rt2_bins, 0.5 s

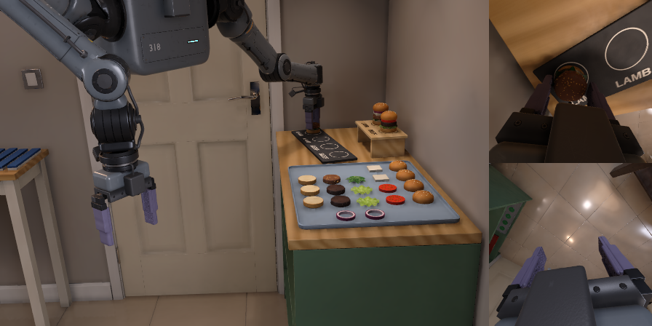R 353 -402 1045, 0 0 -100, 0 -100 0, 94. L -32 836 908, 0 0 -100, 16 -99 0, 62. Base. Camera 1095 -907 1460, -62 71 -33, 76 64 -6

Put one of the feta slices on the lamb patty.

0 128 128 128 128 128 128 0 133 124 154 128 128 119 86 128 128 128
